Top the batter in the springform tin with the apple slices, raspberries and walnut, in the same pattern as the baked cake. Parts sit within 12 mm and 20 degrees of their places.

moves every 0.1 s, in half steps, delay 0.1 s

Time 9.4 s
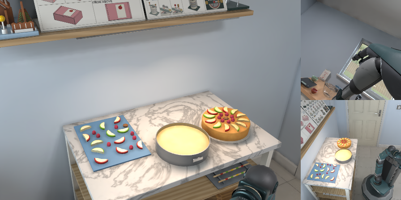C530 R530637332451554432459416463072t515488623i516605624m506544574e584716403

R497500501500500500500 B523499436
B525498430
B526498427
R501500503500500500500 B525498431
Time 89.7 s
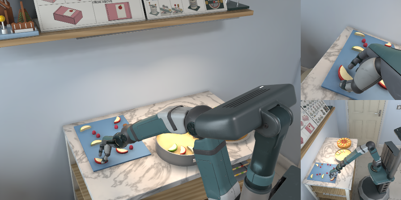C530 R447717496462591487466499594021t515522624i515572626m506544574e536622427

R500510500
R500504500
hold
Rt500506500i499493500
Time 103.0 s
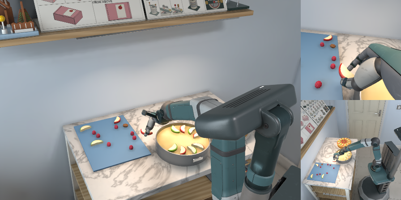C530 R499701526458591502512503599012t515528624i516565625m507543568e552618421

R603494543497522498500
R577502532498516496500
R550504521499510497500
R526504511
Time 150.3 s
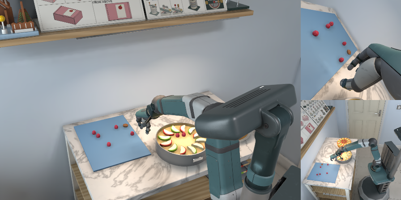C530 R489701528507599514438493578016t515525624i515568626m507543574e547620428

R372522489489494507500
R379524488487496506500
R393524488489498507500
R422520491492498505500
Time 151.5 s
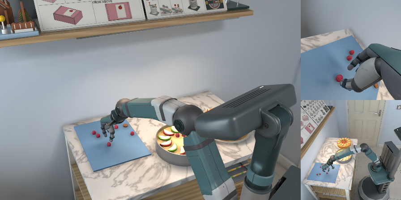C530 R452710524499600501435499576016t515525624i515568626m507543574e528630441

R500538500
R500528500
R500516500
R502508501
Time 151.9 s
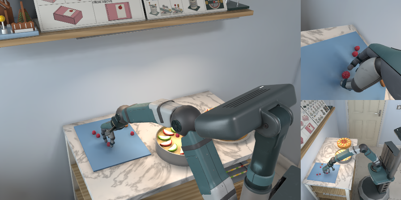C530 R451718525499600501435499576016t515525624i515568626m507543574e527632443

hold
R500500500
Rt501505500i500494500
hold
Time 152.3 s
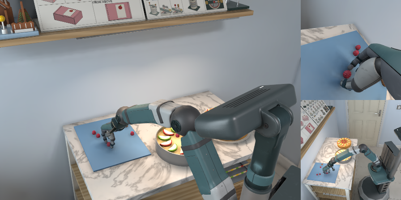C530 R451719525499600501435499576015t515525624i515568626m507543574e527632443

Rt500505500i500494500
Rt500504500i501493500
Rt500504500i501494500
Rt500501499i500497499
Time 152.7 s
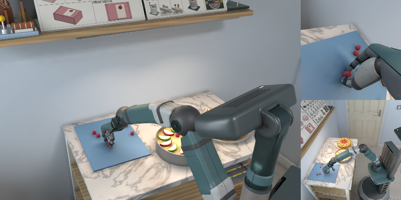C530 R451719525499600501435499576007t515530625i516561626m507543574e527632443

Rt500502499m500500499
R500502500m500500498
hold
Rm500500498
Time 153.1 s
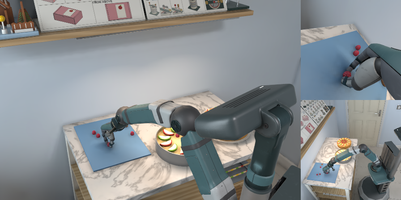C530 R451719525499600501435499576006t515530624i515560626m507543573e527632443

hold
R500498500
R502486501
R507470500500502500500
R531452500500504500500
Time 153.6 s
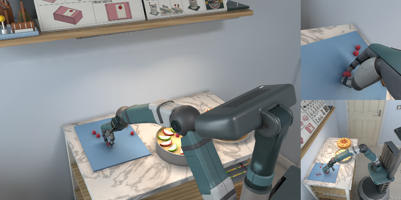C530 R451718525499600501435499576006t515530624i515560626m507544572e527632443

R559442503500508500500
R595446505500514500500
R618458505500518500500
R631470506500522500500
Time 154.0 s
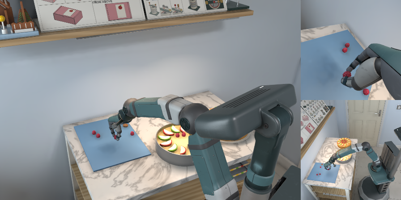C530 R463708525499600501439498579006t515530624i515560626m507544572e535626437

R636476506500524500500
R638482508498524499500
R640486507499524497500
R639490509499526497500
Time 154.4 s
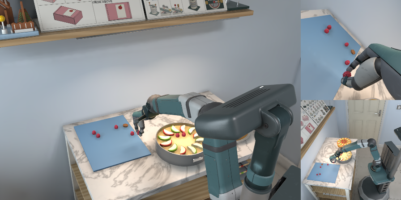C530 R490702526499600502453498588006t515530624i516560626m507544572e547620428

R641490510500528500500
R644492509500530500500
R642494508499530497500
R635498508499528497500
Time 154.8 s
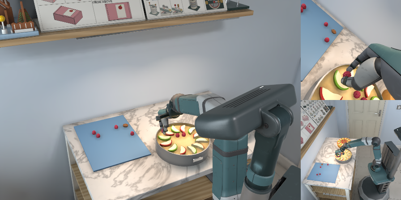C530 R518700527499600502472498596006t515530624i516560626m507544572e555618420

R621500507499526497500
R592502506501520498500
R561504504501512498500
R533504503
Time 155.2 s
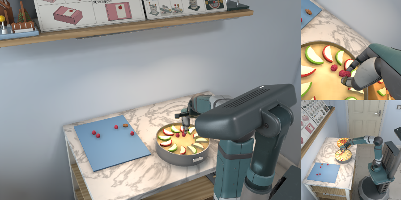C530 R541700528499600502489498599006t515530624i515560626m507544572e558617416

R515502502498502499500
hold
hold
hold
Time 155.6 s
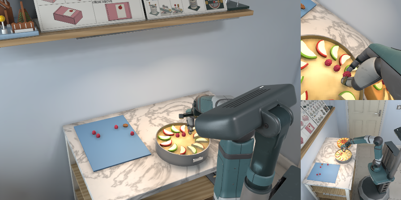C530 R545700528500600501492499600006t515530624i516560626m507544572e558617416

R500500500
R500508500
R500522500
R500534500
R500538500
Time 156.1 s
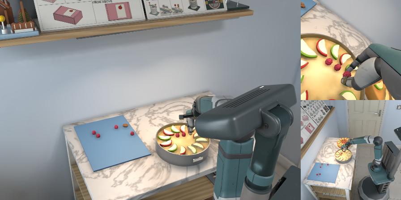C530 R545702528500600501492499600006t515530624i515560626m507544572e558617417

R500532500
R500520500
R500510500t500501500i500499500
Rt500501500i500499500
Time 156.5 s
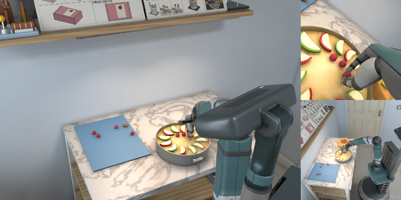C530 R545709528500600501492499600006t515530624i515560626m507544572e558617420

Rt500498500i500502500
Rt500496500i500504500
hold
Rt500499500i499504500m500500501
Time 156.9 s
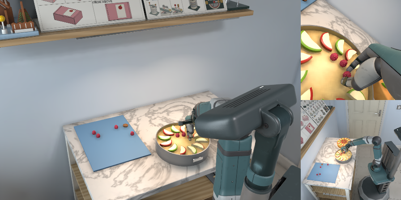C530 R545709528500600501492499600009t515529624i516562626m507544571e558617420

Rt500501500m500500502
Ri500501500
hold
Rm499500501
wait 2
R500488500
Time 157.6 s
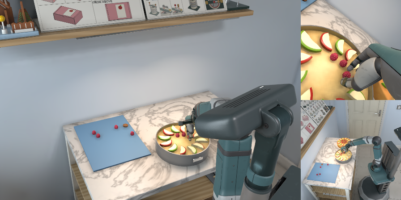C530 R545709528500600501492499600011t515528624i515565626m506543574e558617420

R495472501t500497500i500503500
R470458503500498504500
R440454506500496507500
R408466510500496512500
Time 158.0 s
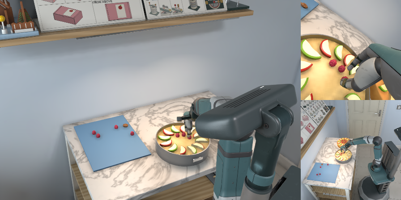C530 R541703529498600501491498600015t515526624i516568626m506544574e558617418

R383480512500496516500
R373494513497496517500
R369502513497496517500
R369508513497496517500
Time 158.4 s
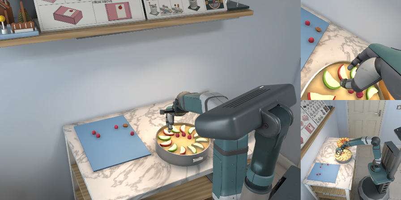C530 R517699531488599500488499599016t515525624i516568626m506544574e555618422

R367510512497498517500
R367512512497498517500
R369514513494500518500
R367516512494500518500
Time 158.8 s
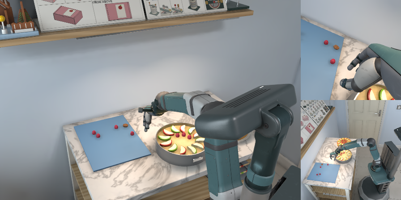C530 R490701534477597497486500599016t515525624i516568626m506544574e547621431

R370518511494502518500
R370520511494502518500
R372522512492504516500
R379522512494504515500
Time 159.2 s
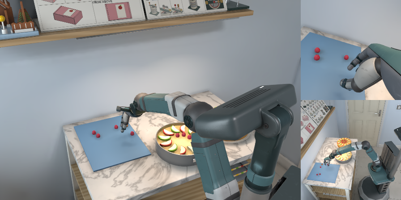C530 R464704537466594492487504599016t515525624i516568626m506544574e537627441

R393520508495504513500
R422518505497502510500
R451514504498502508500
R477508503
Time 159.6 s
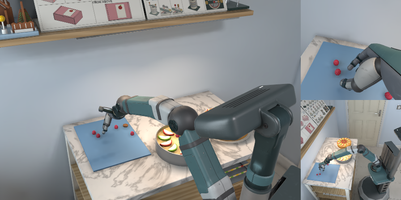C530 R444708538459590489488507599016t515525624i516568626m506544574e526636448

hold
R498500499500500500500
hold
R500500500
R499502502
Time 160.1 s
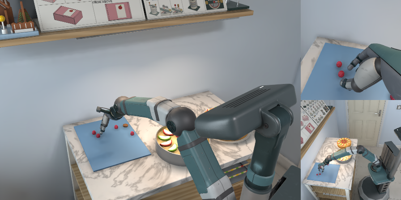C530 R442709538458590489489507599016t515525624i516568626m506544574e524637449

R491512507
R481522512
R476530513500498500500
R478534513
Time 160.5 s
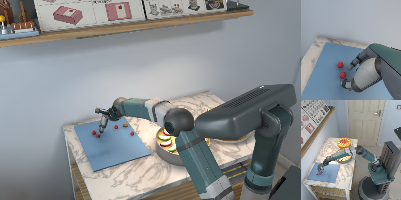C530 R440712540458590488489508599016t515525624i516568626m506544574e522639451

R487530506
R496524502
R500516500
R502510501
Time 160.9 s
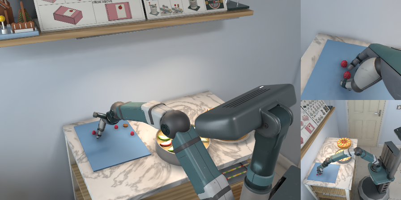C530 R437718541458590488488507599016t515525624i516568626m506544574e520643454

hold
hold
R500500500t500506500i500494500
hold
R500502500t500506500i500494500
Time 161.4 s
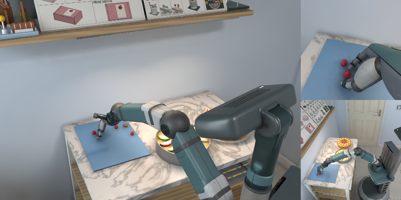C530 R437719541458590488488507599014t515526624i516567626m506544574e519643454

Rt500505500i500493500
Rt500504500i500493500
Rt500501499i500497498
Ri500498498m500500498
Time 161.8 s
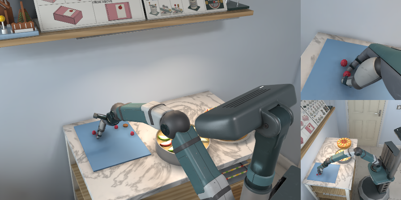C530 R437719541458590488488507599006t515531625i515561627m506544574e519643454

hold
hold
hold
R500486500
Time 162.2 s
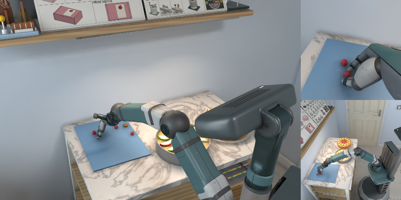C530 R437719541458590488488507599007t515530624i516560625m506544572e519644454

R505472499
R526454495500502500500
R553446490500506500500
R584448485499510502500
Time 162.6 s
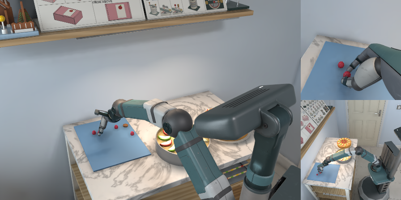C530 R441712541458590489489507599007t515530624i516560625m506544572e521641453

R606460479499514502500
R617472476497516501500
R621478477497516501500
R623482478498518499500
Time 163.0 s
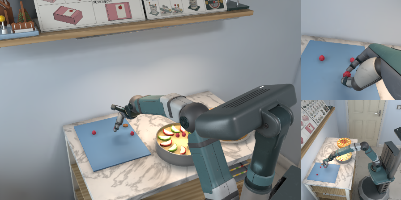C530 R462705536455589493500508600007t515530624i516560625m506544572e534629443

R623486478498518499500
R624488476498520499500
R624490476498520499500
R624490476498522499500
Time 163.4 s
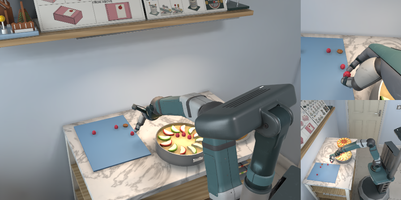C530 R487701531454589498513508599007t515530624i516560625m506544572e546621431

R624492479497524501500
R626494480499526502500
R627496478500526500500
R625496477498526499500
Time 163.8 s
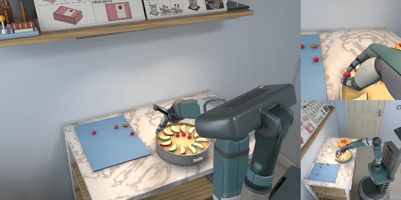C530 R512700526453588506530509595007t515530624i516560625m506544572e555617419

R624498479498526499500
R619500480498526499500
R607500480498526499500
R581502485500520500500
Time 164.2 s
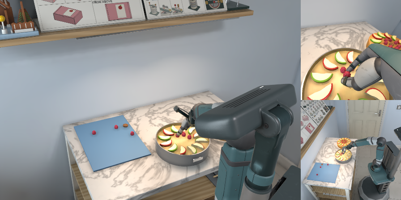C530 R536699522455588514547510588007t515530624i516560625m506544572e559616408

R553504492500512500500
R529504499498506499500
hold
R504500500
